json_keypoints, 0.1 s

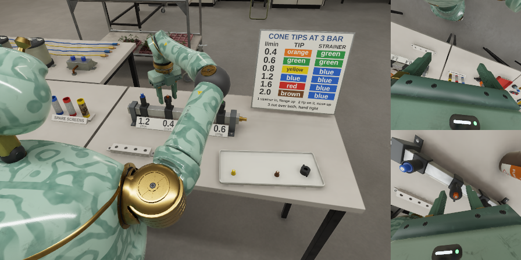R 604 -175 126, 0 0 -100, 60 -80 0, 47. L 291 166 372, 1 0 -100, 0 100 0, 110. Base. Camera -195 -344 674, 75 6 -66, 5 -100 -4
{"right": {"points": [604.5, -175.3, 246.2, 584.2, -148.1, 126.3, 624.6, -201.7, 126.0]}, "left": {"points": [290.5, 165.2, 491.7, 291.2, 230.7, 372.0, 291.4, 100.7, 371.5]}, "base": [0.0, 0.0, 0.000]}

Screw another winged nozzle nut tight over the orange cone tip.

{"right": {"points": [605.3, -175.2, 246.6, 574.1, -161.7, 126.7, 635.9, -187.9, 126.4]}, "left": {"points": [290.6, 165.4, 491.7, 291.3, 230.9, 372.0, 291.5, 100.9, 371.4]}}
